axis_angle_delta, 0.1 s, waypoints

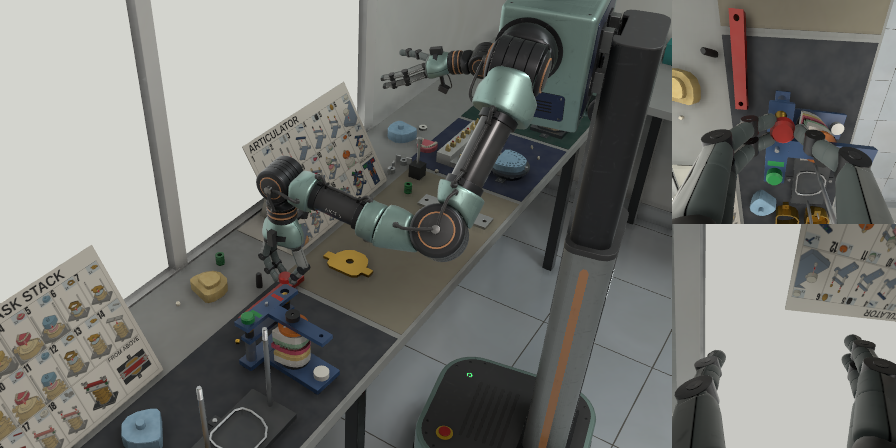R 474 -244 1135, 97 4 -25, -7 99 -12, 126, tips 0 -75 146, 12 74 147, -12 74 147. L 438 454 976, 0 -1 -100, -98 19 0, 18, tips 0 18 145, 12 -16 146, -12 -17 146. Base. Camera -176 1540 2019, 34 -73 -59, -91 -42 0

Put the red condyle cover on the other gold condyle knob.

right position: 0.0 -0.1 0.0; rotation: -0.31 0.85 0.42 0.4; thumb: 0.0 0.0 0.0; index: 0.0 0.0 0.0; middle: 0.0 0.0 0.0
left position: 0.1 0.0 -1.1; rotation: 0.24 0.12 -0.96 3.4; gripper: 0.3; thumb: 0.0 -2.0 -0.9; index: 0.0 1.5 -0.6; middle: 0.0 1.7 -0.7
base: 0.0 0.0 0.0
